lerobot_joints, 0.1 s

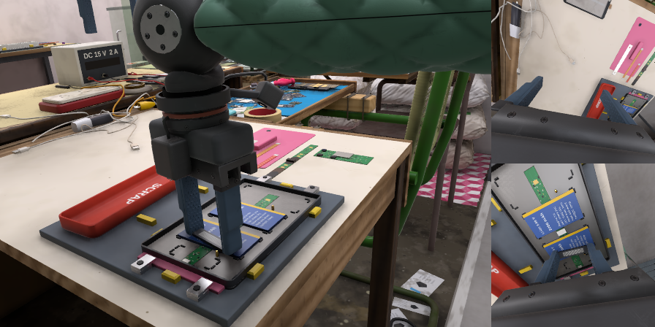R joints 87 25 -91 124 87 -92 117, 537 58 31, -1 -3 -100, -30 -95 4, 53. L joints 107 59 -94 99 100 -99 40, 778 399 235, 0 0 -100, 0 -100 0, 110. Torso joints 463. Camera 239 -161 253, 80 46 -37, 48 -88 -6
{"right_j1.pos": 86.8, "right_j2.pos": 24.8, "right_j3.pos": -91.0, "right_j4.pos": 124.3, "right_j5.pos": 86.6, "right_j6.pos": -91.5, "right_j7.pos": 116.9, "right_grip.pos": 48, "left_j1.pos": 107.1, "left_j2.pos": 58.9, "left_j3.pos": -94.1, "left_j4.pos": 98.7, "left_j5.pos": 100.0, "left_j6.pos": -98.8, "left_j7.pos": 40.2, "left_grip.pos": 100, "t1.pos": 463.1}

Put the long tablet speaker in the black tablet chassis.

{"right_j1.pos": 86.8, "right_j2.pos": 24.9, "right_j3.pos": -91.0, "right_j4.pos": 124.4, "right_j5.pos": 86.5, "right_j6.pos": -91.5, "right_j7.pos": 116.9, "right_grip.pos": 43, "left_j1.pos": 107.1, "left_j2.pos": 58.9, "left_j3.pos": -94.1, "left_j4.pos": 98.7, "left_j5.pos": 100.0, "left_j6.pos": -98.8, "left_j7.pos": 40.2, "left_grip.pos": 100, "t1.pos": 463.1}
